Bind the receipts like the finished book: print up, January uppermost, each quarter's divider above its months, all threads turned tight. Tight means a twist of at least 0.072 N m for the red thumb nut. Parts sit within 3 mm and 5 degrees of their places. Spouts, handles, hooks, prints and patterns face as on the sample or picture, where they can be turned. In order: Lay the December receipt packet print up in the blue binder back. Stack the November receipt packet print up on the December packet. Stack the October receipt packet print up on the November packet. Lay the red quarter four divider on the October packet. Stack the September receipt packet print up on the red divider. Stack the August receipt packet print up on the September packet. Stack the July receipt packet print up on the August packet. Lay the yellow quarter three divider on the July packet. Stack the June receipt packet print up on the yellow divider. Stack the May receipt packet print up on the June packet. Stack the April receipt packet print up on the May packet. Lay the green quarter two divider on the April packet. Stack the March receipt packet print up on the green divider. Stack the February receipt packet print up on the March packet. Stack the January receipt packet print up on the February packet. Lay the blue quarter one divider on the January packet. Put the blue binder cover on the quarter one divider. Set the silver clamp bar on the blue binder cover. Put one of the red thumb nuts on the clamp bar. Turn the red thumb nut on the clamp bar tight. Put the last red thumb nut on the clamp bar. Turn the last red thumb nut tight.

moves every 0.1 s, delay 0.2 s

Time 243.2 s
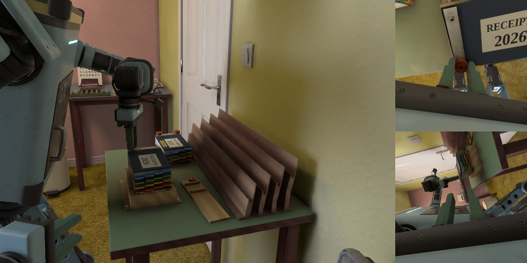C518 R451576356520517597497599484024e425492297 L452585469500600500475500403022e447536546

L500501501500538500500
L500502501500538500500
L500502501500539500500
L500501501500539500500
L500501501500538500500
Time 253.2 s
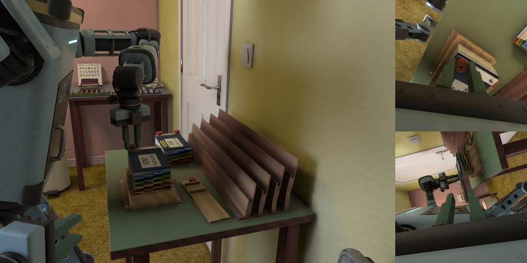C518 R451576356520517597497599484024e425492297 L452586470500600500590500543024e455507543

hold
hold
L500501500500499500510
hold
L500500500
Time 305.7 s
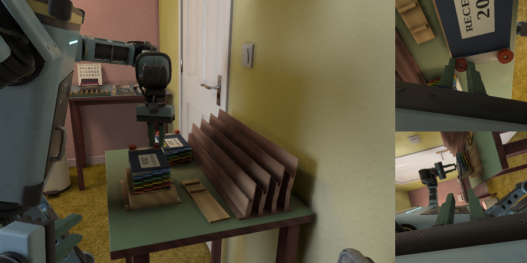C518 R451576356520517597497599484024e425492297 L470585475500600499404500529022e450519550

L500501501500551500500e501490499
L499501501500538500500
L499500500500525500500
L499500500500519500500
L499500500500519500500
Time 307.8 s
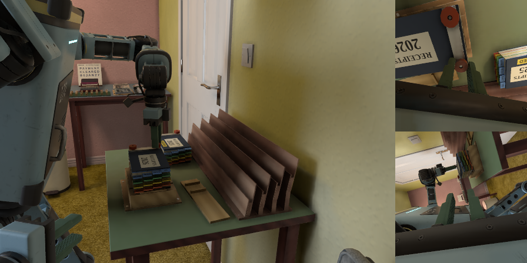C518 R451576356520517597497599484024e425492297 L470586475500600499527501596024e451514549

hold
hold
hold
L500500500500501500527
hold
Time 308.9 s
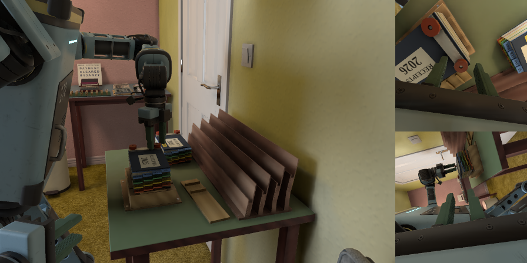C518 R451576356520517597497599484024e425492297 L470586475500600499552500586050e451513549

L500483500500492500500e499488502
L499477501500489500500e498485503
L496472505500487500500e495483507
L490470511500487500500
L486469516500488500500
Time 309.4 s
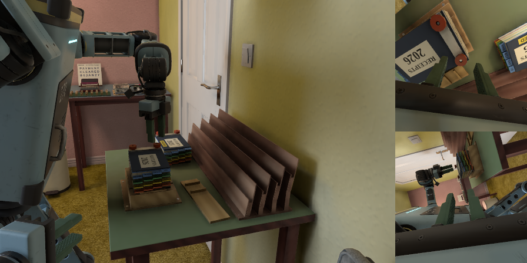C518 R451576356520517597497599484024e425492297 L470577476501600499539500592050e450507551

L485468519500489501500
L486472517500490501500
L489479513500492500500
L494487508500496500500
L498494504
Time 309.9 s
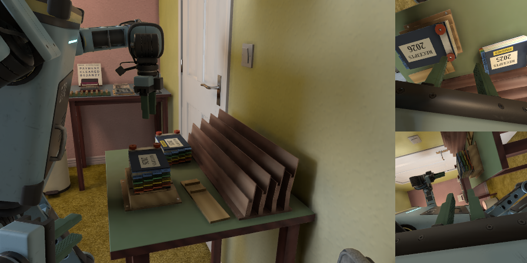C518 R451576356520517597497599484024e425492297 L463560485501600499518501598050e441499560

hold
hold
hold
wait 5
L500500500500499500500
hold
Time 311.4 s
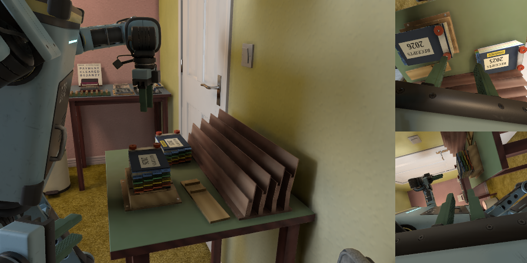C518 R451576356520517597497599484024e425492297 L462558486501600499515501599050e440498561

done
